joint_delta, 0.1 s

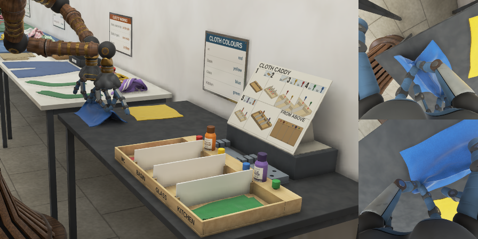R joints -88 53 108 114 -49 -90 -51, 505 -78 894, 0 0 -100, 94 34 0, 0, tips 0 -6 176, 139 0 161, 1 12 178, -140 0 161. L joints 39 76 -124 117 61 -68 -73, 491 115 895, 0 0 -100, 94 34 0, 0, tips 0 7 177, 140 0 160, 0 -11 177, -139 0 161. Torso joints 501. Base. Camera -261 -2191 1521, 46 84 -29, 88 -47 3

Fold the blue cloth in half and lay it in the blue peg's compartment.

R499495481512496474457500t500508494i501500499m500488493r500500500 L509502517513508483542500t500491493i500500500m500514491r498500499 B500500500
